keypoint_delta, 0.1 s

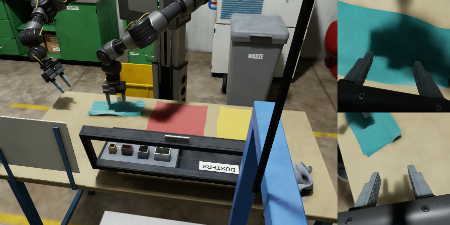R -525 761 1241, 54 82 -18, -32 0 -95, 48. L -275 844 1226, 0 100 0, 100 0 -4, 67. Base. Camera 884, 0 60 80, 100 0 0

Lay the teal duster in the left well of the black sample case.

R500500500 L499513500498502498498500503 B500500500
